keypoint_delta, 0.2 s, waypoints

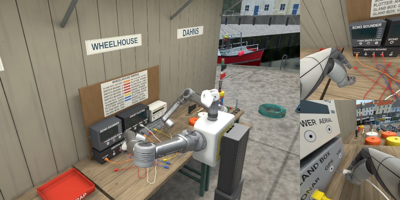R 123 1121 1930, -48 77 43, 67 0 75, 1, tips 17 38 134, 17 62 135, 7 49 68, -11 47 60. L -167 916 1250, 12 91 41, 96 -1 -26, 16, tips 15 -28 134, 16 -74 136, 6 -47 80, -11 -43 71. Base. Camera 1168, -1 38 92, 100 3 0

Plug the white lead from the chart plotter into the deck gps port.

R500500500502499504496499497t501516495i503483493m500500498r499501499 L500500500495500501504500499t500500500i500500500m500500500r500500500 B500500500
